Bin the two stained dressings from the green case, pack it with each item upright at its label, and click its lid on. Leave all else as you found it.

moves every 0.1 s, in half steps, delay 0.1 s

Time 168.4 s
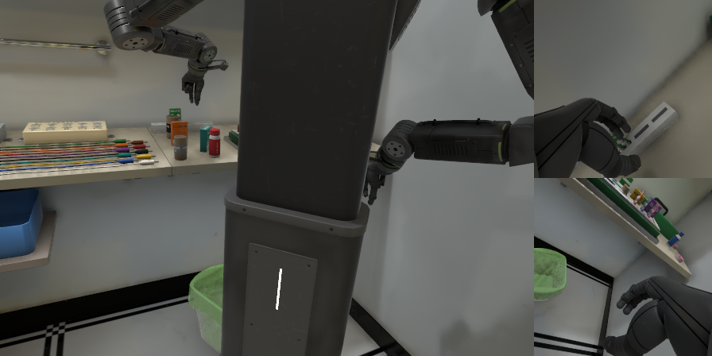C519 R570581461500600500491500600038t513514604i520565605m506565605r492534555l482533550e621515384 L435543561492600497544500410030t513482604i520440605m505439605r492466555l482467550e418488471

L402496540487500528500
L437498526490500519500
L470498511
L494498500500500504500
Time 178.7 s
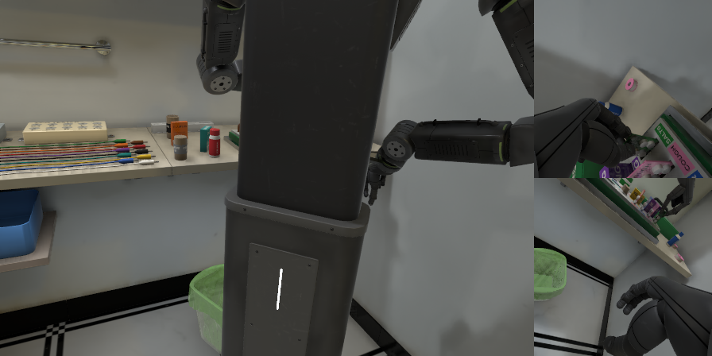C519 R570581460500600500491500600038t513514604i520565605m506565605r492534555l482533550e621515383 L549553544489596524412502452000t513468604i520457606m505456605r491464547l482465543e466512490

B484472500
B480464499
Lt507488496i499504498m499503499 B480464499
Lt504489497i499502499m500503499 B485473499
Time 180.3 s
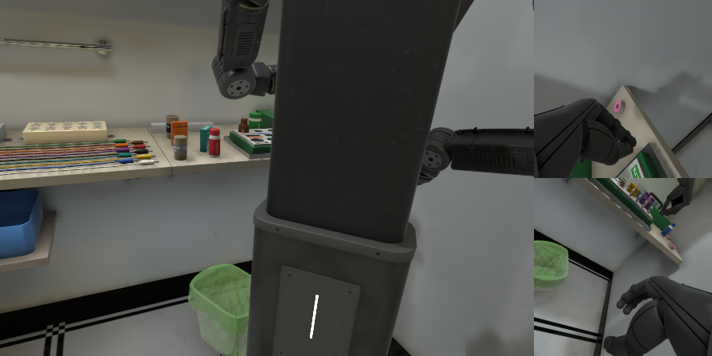C519 R582581446500600500491500600038t513514604i520565605m506565605r492534555l482533550e633515369 L561553530489596524412502452000t511465604i520462604m505458605r491464547l482465543e479512476

Lt502491496i500501500
hold
Li500500499
Lm500504498
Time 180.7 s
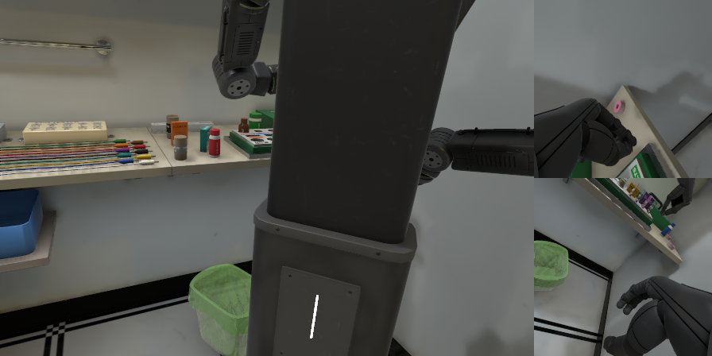C519 R582581446500600500491500600038t513514604i520565605m506565605r492534555l482533550e633515369 L561553529489596524412502452000t511464603i520462604m504459605r491464547l482465543e479512476

hold
Lt501498499i501497501m501501500r500500499
Lt501499500m501500500r500501501l500500501
hold
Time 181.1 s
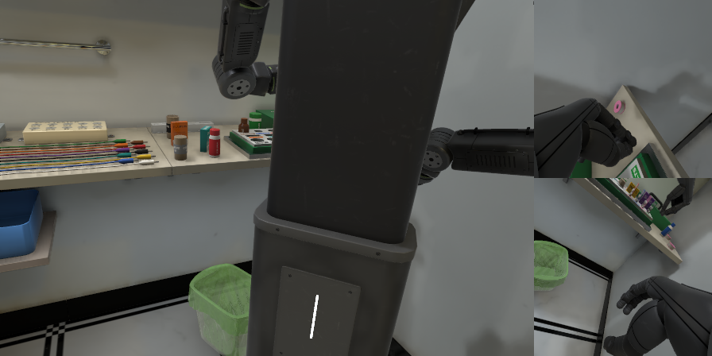C519 R582581446500600500491500600038t513514604i520565605m506565605r492534555l482533550e633515369 L561553529489596524412502452000t511465603i520462604m504458605r492464547l482465543e479512476

Lt501500499i502496501m500499499r500502502l501501502
Lt501503500i502491502m500495500r500501505l501502503
Lt501507500i501489501m500492500r500501504l500501504
Lt501507501i501489501m500492501l500501503
Lt500504501i500491501r500500502
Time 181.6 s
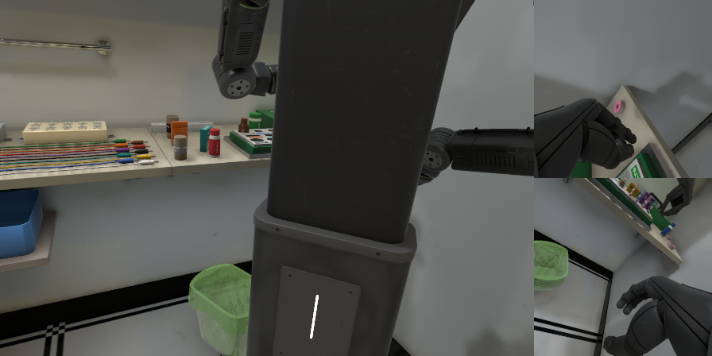C519 R582581446500600500491500600038t513514604i520565605m506565605r492534555l482533550e633515369 L561553529489596524412502452001t512468603i521456606m505454605r492466551l482467546e479512476

Li499496500m501498500l500500501
Li499500499r500500502l500500501
Lm500501500l500500501
Lt501499500m500501500r500500502l501500501
L499498498l501500501
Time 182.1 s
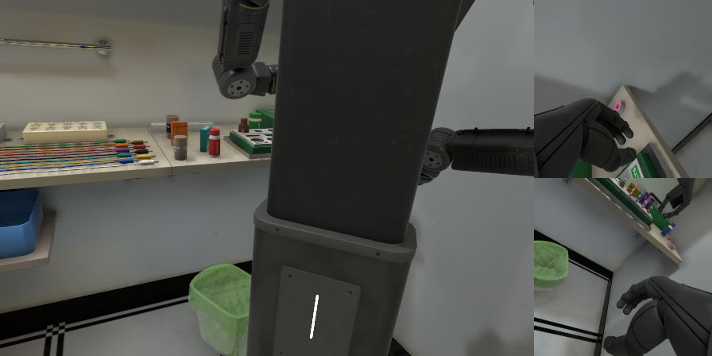C519 R582581446500600500491500600038t513514604i520565605m506565605r492534555l482533550e633515369 L561553529489596524412502452010t512472604i520450605m505449606r492466554l482467548e479512476

L499478498497502499500
L497454499495504498500l500500501
L496438501484510493500
L493436503473516491500
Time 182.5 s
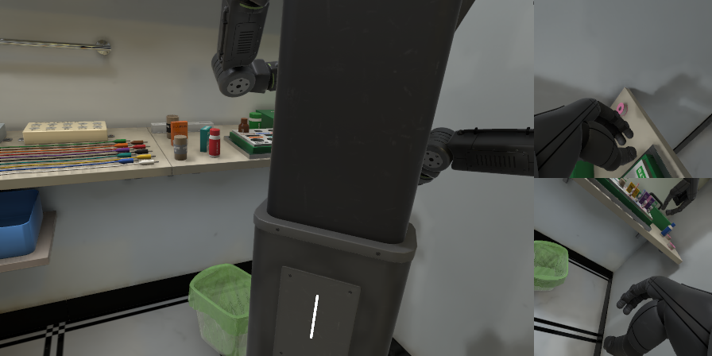C519 R582581446500600500491500600038t513514604i520565605m506565605r492534555l482533550e633515369 L561549529490597522412501453009t513472604i520450605m505450605r492466555l482467550e478511477

L487444499465520488500
L481456496465520488500
L483472496474514488500
hold
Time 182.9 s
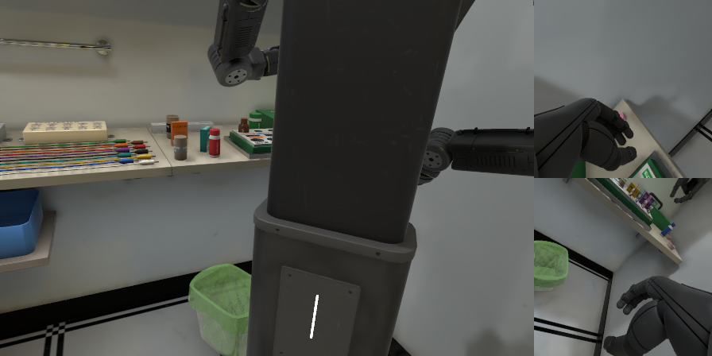C519 R582581446500600500491500600038t513514604i520565605m506565605r492534555l482533550e633515369 L559540529498600504407500464009t513472604i520450605m505450605r492466555l482467550e475506482

L495494498495502498500
hold
hold
hold
R499492498e501494502 L499492498e503492501
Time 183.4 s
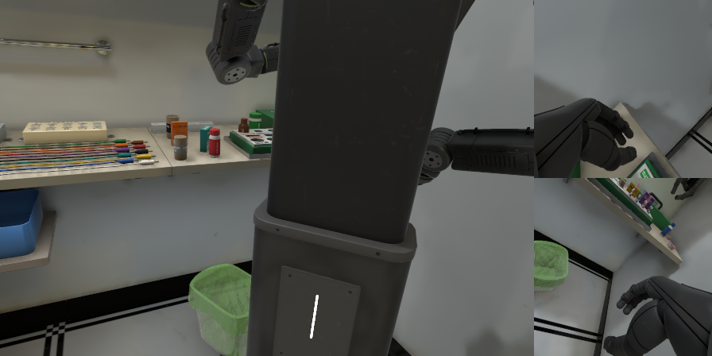C519 R582581446500600500491500600038t513514604i520565605m506565605r492534555l482533550e633515369 L559539529500600500406500465009t513472604i520450605m505450605r492466555l482467550e474504483

R499478498e501478502 L499478498e503478501
R499458498e501462502 L499458498e503460501
R499444498e502450499 L499444498e501450502
R499438498e502448499 L499436498e501446504
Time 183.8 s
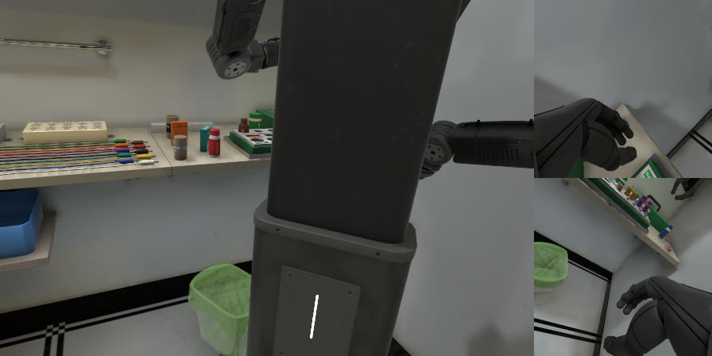C519 R582576446500600500491500600038t513514604i520565605m506565605r492534555l482533550e633512369 L559534529500600500406500465009t513472604i520450605m505450605r492466555l482467550e474501483

R499442498e503448501 L499442498e501448502
R500448500e501450502 L499448498e503450501
R500452500e499450503 L499454498e502450499
R499462498e496452501 L499462498e501452497
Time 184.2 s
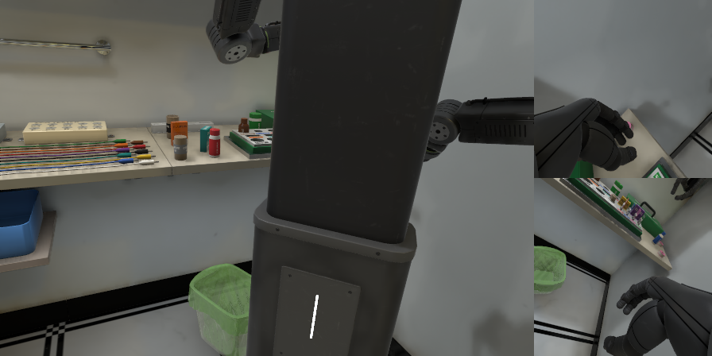C519 R582566446500600500491500600038t513514604i520565605m506565605r492534555l482533550e634502369 L559524529500600500406500465009t513472604i520450605m505450605r492466555l482467550e474492483

R499478498 L499476496
hold
hold
hold
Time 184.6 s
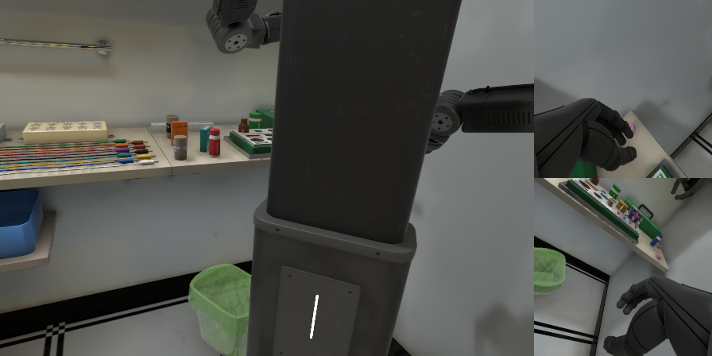C519 R582563446500600500491500600038t513514604i520565605m506565605r492534555l482533550e633496369 L559520528500600500406500465009t513472604i520450605m505450605r492466555l482467550e474486483

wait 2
L499498498
B500500504
B501500510
B502500518
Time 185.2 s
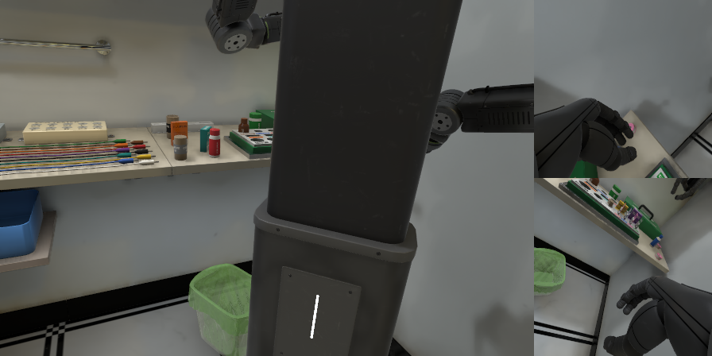C519 R582563446500600500490500599038t513514604i520565605m506565605r492534555l482533550e633496369 L558520529500600500407500464009t513472604i520450605m505450605r492466555l482467550e474486483

B503499525
B503499532
B504499539
B505499546
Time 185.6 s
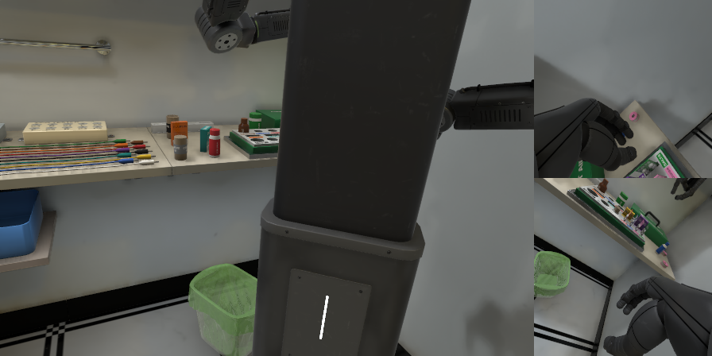C519 R578563451500600500482500598038t513514604i520565605m506565605r492534555l482533550e635496377 L547520531500600500410500457009t513472604i520450605m505450605r492466555l482467550e468486479

B505499552
B506499557
B506499562
B507499567
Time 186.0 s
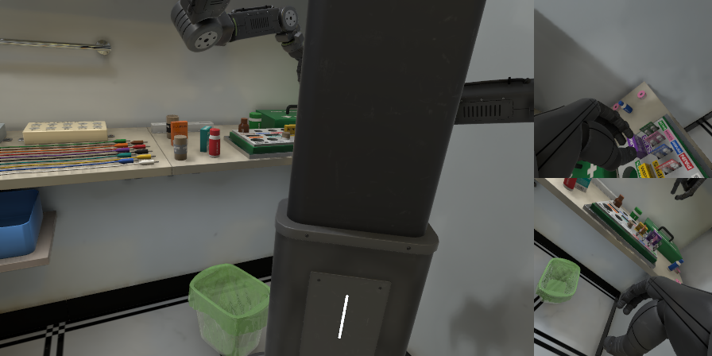C519 R569563459500600500466500594038t513514604i520565605m506565605r492534555l482533550e638496394 L526520533500600500418500443009t513472604i520450605m505450605r492466555l482467550e457486469

B507499572
B508499575
B508499578
B508499581
